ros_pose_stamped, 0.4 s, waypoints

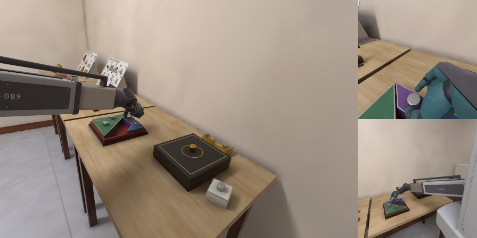R 588 484 65, -23 54 -81, 91 41 2, 15, tips 16 22 121, 15 72 123, 7 33 79, -8 30 71, -18 30 63. Base. Camera 376 -388 448, 48 78 -40, 87 -48 11
pose: {position: {x: 0.5885, y: 0.4842, z: 0.0654}, orientation: {x: -0.515, y: -0.799, z: -0.175, w: 0.255}}
gripper: {position: 0.0153}
thumb: {thumb_x: 0.0155, thumb_y: 0.0220, thumb_z: 0.1215}
index: {index_x: 0.0150, index_y: 0.0721, index_z: 0.1225}
middle: {middle_x: 0.0068, middle_y: 0.0325, middle_z: 0.0786}
ring: {ring_x: -0.0079, ring_y: 0.0295, ring_z: 0.0705}
little: {little_x: -0.0179, little_y: 0.0299, little_z: 0.0634}
base: {forward: 0.0000, left: 0.0000, turn_left: 0.000}

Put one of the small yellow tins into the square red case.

pose: {position: {x: 0.6235, y: 0.4491, z: 0.0966}, orientation: {x: -0.546, y: -0.780, z: -0.180, w: 0.246}}
gripper: {position: 0.0227}
thumb: {thumb_x: 0.0145, thumb_y: 0.0180, thumb_z: 0.1215}
index: {index_x: 0.0149, index_y: 0.0771, index_z: 0.1225}
middle: {middle_x: 0.0063, middle_y: 0.0349, middle_z: 0.0838}
ring: {ring_x: -0.0082, ring_y: 0.0312, ring_z: 0.0756}
little: {little_x: -0.0172, little_y: 0.0319, little_z: 0.0680}
base: {forward: 0.0002, left: 0.0000, turn_left: 0.000}
